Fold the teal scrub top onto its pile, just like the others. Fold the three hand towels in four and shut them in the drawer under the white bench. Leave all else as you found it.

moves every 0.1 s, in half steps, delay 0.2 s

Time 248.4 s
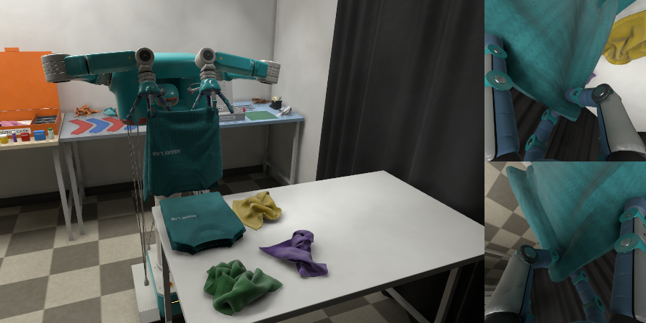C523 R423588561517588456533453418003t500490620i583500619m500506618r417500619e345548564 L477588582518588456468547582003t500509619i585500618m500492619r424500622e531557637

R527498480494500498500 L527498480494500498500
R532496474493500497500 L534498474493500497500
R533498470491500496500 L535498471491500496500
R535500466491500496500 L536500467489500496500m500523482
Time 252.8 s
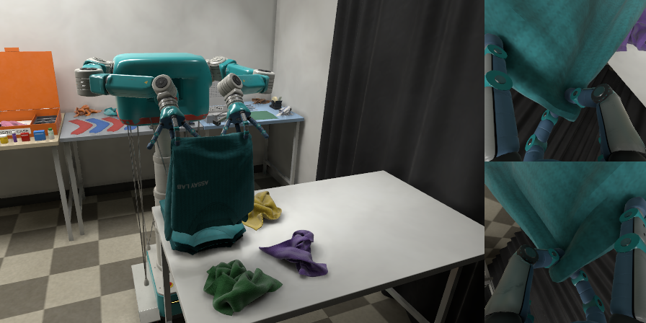C523 R453595508527567431525426438003t500490620i583500619m500506618r417500619e369559566 L508595530527567431475574562003t500508619i585500618m500492619r424500622e525566631

hold
hold
R501500498e504496501 L501498498
R505502493498500499500 L505502493
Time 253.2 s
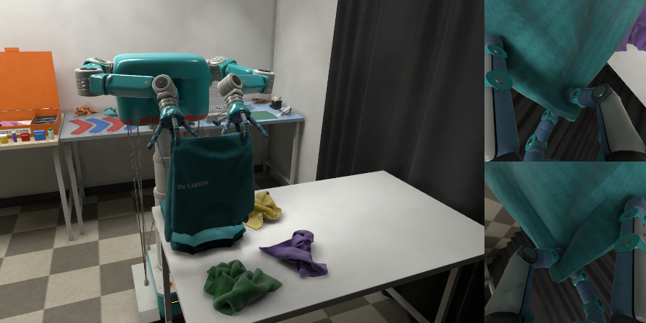C523 R453595508527567431525426438003t500490620i583500619m500506618r417500619e369559566 L508595530527567431475574562003t500508619i585500618m500492619r424500622e525566631

R510506487 L509506488498500499500
R513512484498500499500 L512512485496500499500
R513518484496500499500 L513518484496500499500
R512524485494500498500 L510524485496500499500
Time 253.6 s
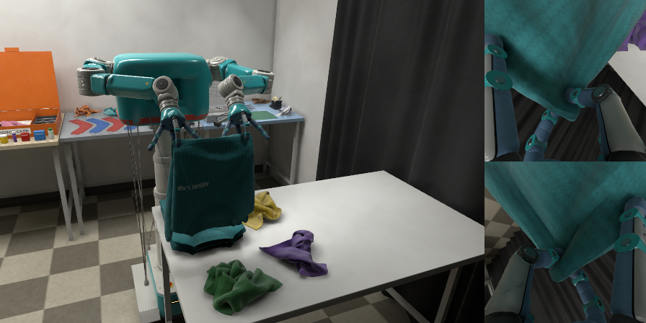C523 R455596506528566431524425438003t500490620i583500619m500506618r417500619e373560567 L509596528528566430476575562003t500508619i585500618m500492619r424500622e524567631

R507530494 L505530491496500499500
R499534502 L501532503
R496534511 L498534510
R494532515 L494532515e506514507
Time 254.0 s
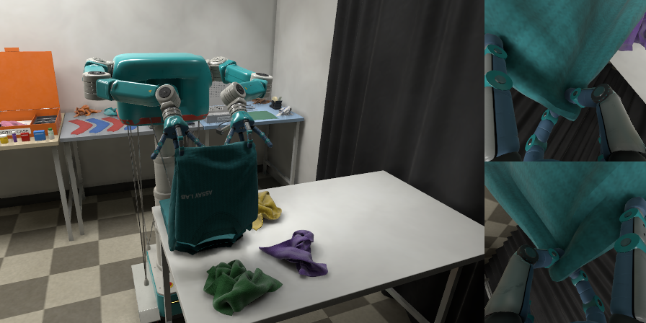C523 R457603503528565429524424440003t500490620i583500619m500506618r417500619e375564568 L511603525528564429477576560003t500508619i585500618m500492619r424500622e523571630

R492528521 L492528521
R490524526 L490524526
R488520532502500501500 L488520532502500501500
R485516533 L487516534
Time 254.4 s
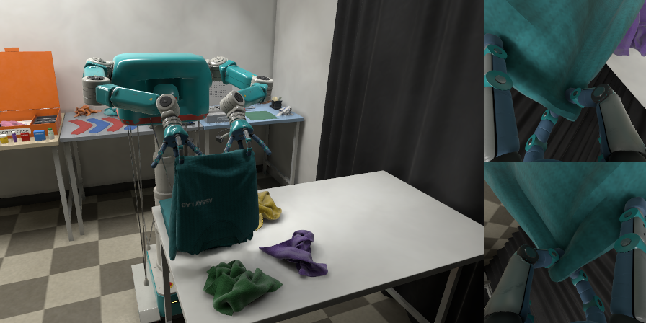C523 R456610506528564429524424440003t500490620i583500619m500506618r417500619e372568567 L510610528528564429477577560003t500508619i585500618m500492619r424500622e525574632

R485512533502500501500e476500495 L486514535502498501500
R486512535504500501500e478500496 L486512535504500501500
R486512535e482500495 L486512535
R486516535502500501500e480508496 L488514536502500501500
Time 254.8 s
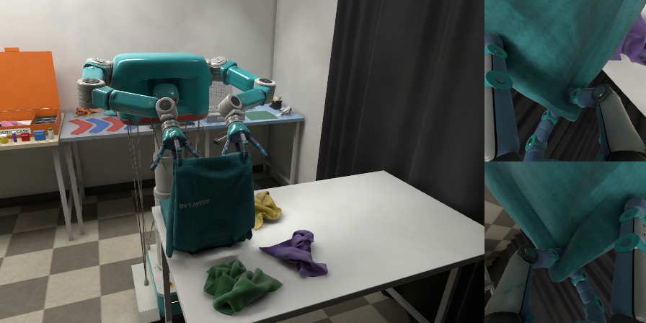C523 R453614513528566430524425439003t500490620i583500619m500506618r417500619e368569566 L507614534528566430476576561003t500508619i585500618m500492619r424500622e528577636

R487514534502500501500e484512498 L489514534
R488516532e486510499 L488518532502500501500
R488518532 L486518531
R488520532502500501500 L488520532
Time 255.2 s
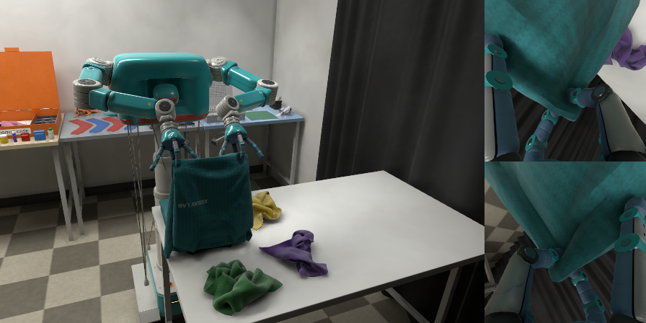C523 R450618520527567431524426438003t500490620i583500619m500506618r417500619e365571565 L504619542527567431476574562003t500508619i585500618m500492619r424500622e531579639

R488520532 L488520532
R488520532 L488520532501498503500
R486522531 L488520530
R487520529502500501500 L488520530502500501500
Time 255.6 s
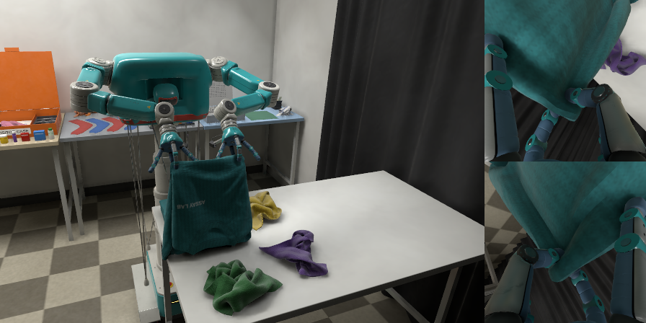C523 R448623526527568432525426437003t500490620i583500619m500506618r417500619e362574565 L502623548527567431475574563003t500508619i585500618m500492619r424500622e532582642

R488522530 L488522530e505508508
R488520530 L488520530
R488522530e496508500 L488520530
R488522530502500501500e497510501 L488522530502500501500
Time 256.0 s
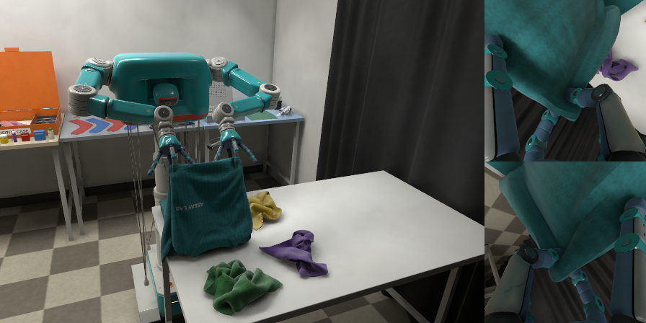C523 R445629533527568432525427436003t500490620i583500619m500506618r417500619e360577565 L499629554527568432475573563003t500508619i585500618m500492619r424500622e533585644

R489522528e495514502 L488524530
R488522530 L488522530
R488522530 L488522530
R488522530 L488522530
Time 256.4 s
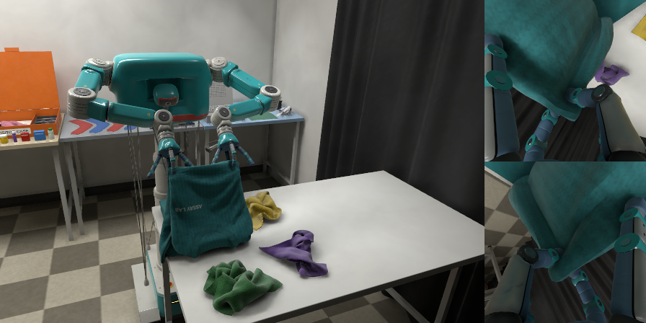C523 R443634538527569433525428436003t500490620i583500619m500506618r417500619e359579566 L497634560527569433475572564003t500508619i585500618m500492619r424500622e534588646

R488522530 L488522530502500501500
R488522530 L489522528
R488524530 L488522530
R489522528 L488522530
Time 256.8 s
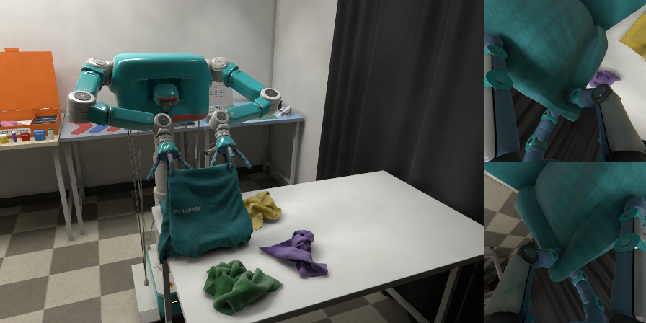C523 R441639544527569433525428436003t500490620i583500619m500506618r417500619e358584567 L495639566527569433475572565003t500508619i585500618m500492619r424500622e534592649

R488522530 L488522530
R487522529e499514504 L489522528
R489522528 L487522527e499514508
R489522528502500501500 L488524530e498516510
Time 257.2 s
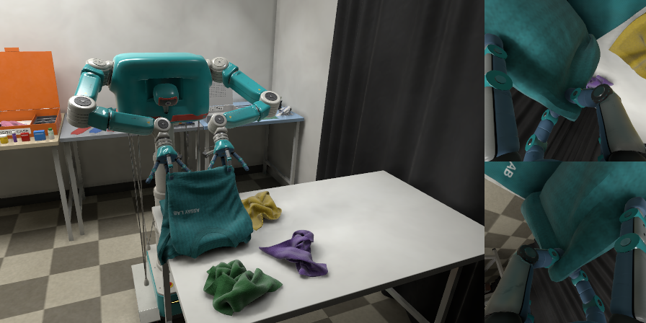C523 R438645550527569433525428436003t500490620i583500619m500506618r417500619e357588568 L493645571527570433475572565003t500508619i585500618m500492619r424500622e534596652

R489524528 L489522528e498516510
R489524528 L489524528
R488524530 L489524528
R489522528 L489522528
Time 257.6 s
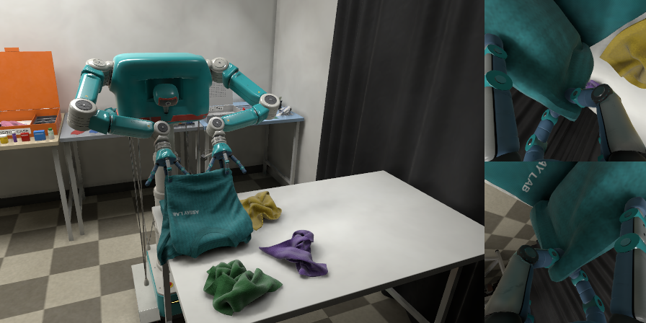C523 R436650555526570433526428435003t500490620i583500619m500506618r417500619e357592569 L490650577527569433475572565003t500508619i585500618m500492619r424500622e534600654

R490520526 L490522526
R491518522 L491518522
R493512517 L493512517
R495508513 L496508511
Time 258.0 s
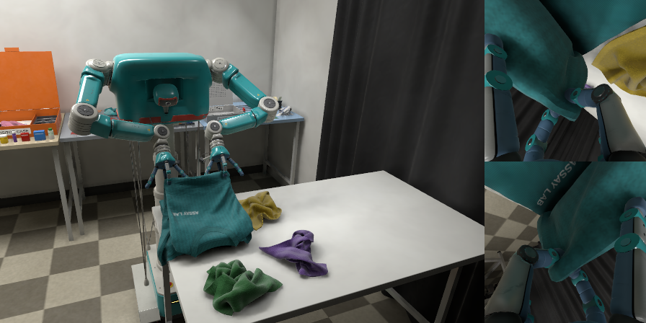C523 R434656561526570433526428435003t500490620i583500619m500506618r417500619e357596571 L488656582527570433475572565003t500508619i585500618m500492619r424500622e533604657

R497504507 L497504507
hold
hold
hold
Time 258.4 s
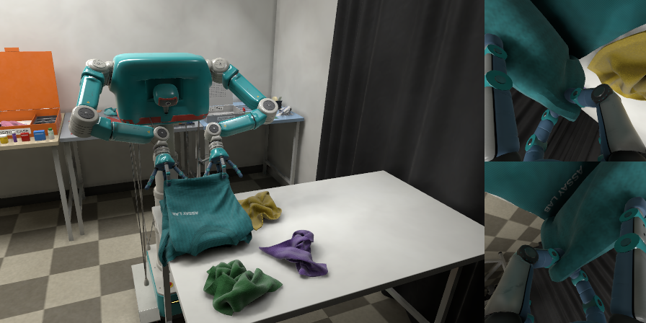C523 R433658563526570433526428435003t500490620i583500619m500506618r417500619e357597571 L487658584527569433475572565003t500508619i585500618m500492619r424500622e533605657

hold
hold
hold
hold
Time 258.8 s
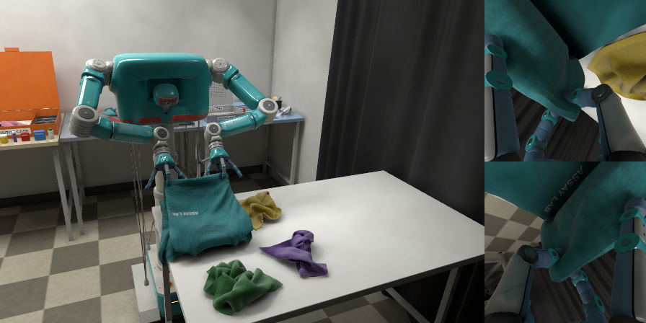C523 R433658563526570433526428435003t500490620i583500619m500506618r417500619e357597571 L487658584527570433475572565003t500508619i585500618m500492619r424500622e533605657

R498500506 L498500506
R496504509498500499500 L496504509
R494510515 L494510515497500501500
R493514519e500508504 L493514519
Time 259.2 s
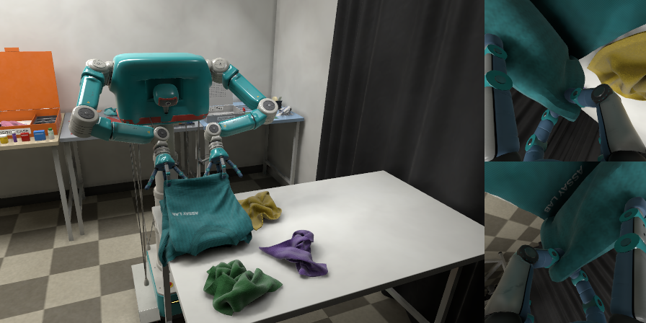C523 R433658563526569433526428436003t500490620i583500619m500506618r417500619e357598572 L487658585527570433475572565003t500508619i585500618m500492619r424500622e533605658

R491518524 L491518522
R490520526498500499500 L490520526498500499500e495514509
R488522525 L489520528
R490520526498500499500 L490520526
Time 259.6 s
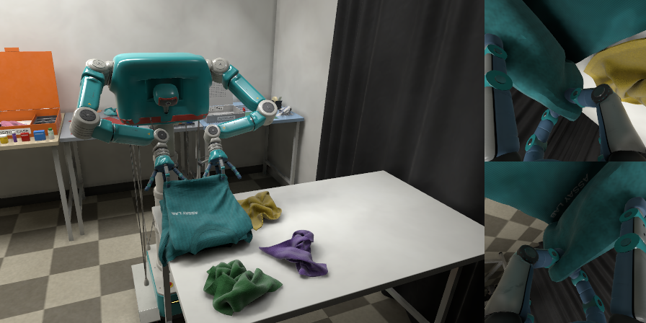C523 R431662567527569433526428436003t500490620i583500619m500506618r417500619e357601573 L486662589526569432475573564003t500508619i585500618m500492619r424500622e532608660

R490522526498500499500 L490522526498500499500
R490520526 L490522526
R488522525498500499500 L490522526
R490522526e502516511 L490520526498500499500
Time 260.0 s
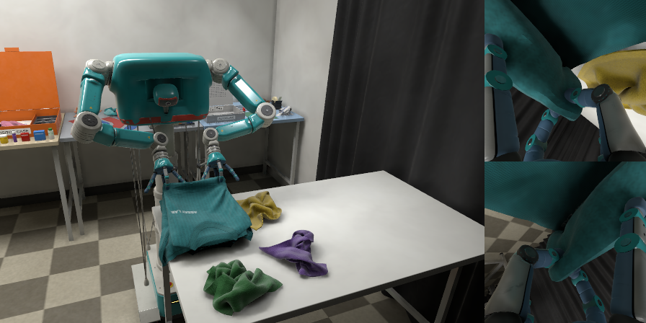C523 R429668573527568432525427437003t500490620i583500619m500506618r417500619e356606576 L483668595527568431475574563003t500508619i585500618m500492619r424500622e531612663

R490522526498500499500e504516512 L490522526
R490520526498500499500e501518513 L490520526498498499500
R490520526498500499500e501522515 L490522526498498499500
R490522526496500499500e501522515 L490520526496500499500
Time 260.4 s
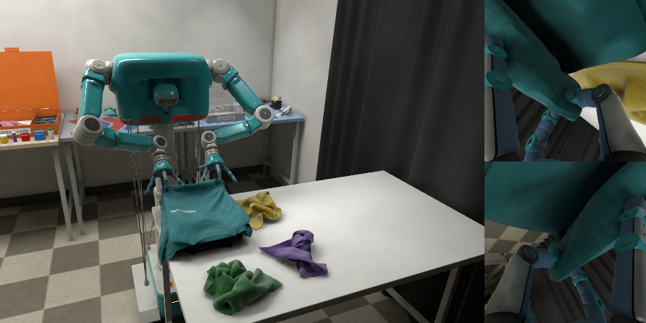C523 R427672578527567431525426438003t500490620i583500619m500506618r417500619e357609579 L482672599527567431475574562003t500508619i585500618m500492619r424500622e529616667

R490522526e502522516 L490522526
R490520526498500499500e501520515 L490522526498500499500
R491518524498500499500e501518515 L491518524498500499500
R492516521 L492516521498500499500
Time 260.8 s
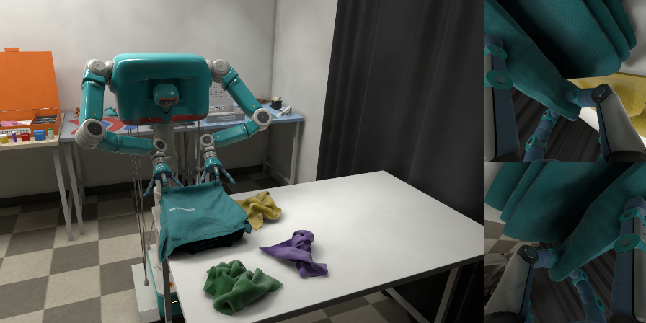C523 R425678583528565430524424439003t500490620i583500619m500506618r417500619e357614582 L479678605528565430476576561003t500508619i585500618m500492619r424500622e527620670

R493512517498500499500 L494512515498500499500
R496508511 L496508511
hold
hold
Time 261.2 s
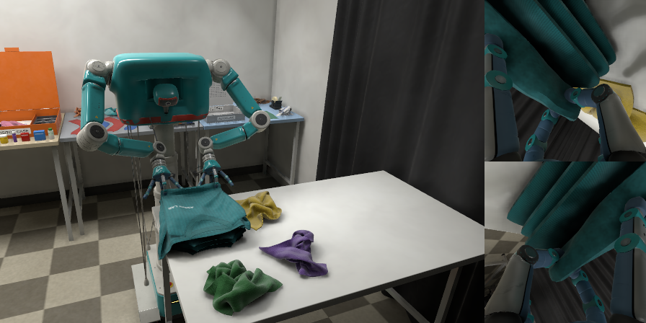C523 R424681587528564429524423440003t500490620i583500619m500506618r417500619e357617585 L478681608528564429476577560003t500508619i585500618m500492619r424500622e526622672

L499498502
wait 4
R500500500
hold
R499498502
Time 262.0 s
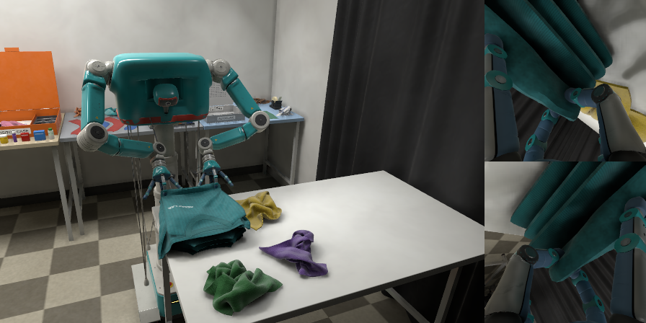C523 R424682587528564429524423440003t500490620i583500619m500506618r417500619e357617585 L478682608528564429476577560003t500508619i585500618m500492619r424500622e525622672

hold
hold
hold
hold
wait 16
